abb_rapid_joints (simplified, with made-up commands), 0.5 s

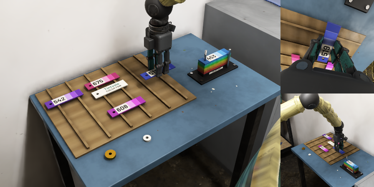R joints 127 43 12 93 -54 -44 118, 746 -497 857, 0 1 -100, -98 21 0, 35. Torso joints 661. Base. Camera 133 187 1500, 55 -53 -64, -71 -70 -3
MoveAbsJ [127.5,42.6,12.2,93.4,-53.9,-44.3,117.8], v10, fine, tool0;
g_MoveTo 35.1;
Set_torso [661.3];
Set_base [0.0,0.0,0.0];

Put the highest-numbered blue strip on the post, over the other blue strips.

MoveAbsJ [138.7,50.5,6.5,94.4,-55.8,-51.8,110.4], v300, fine, tool0;
g_MoveTo 27.3;
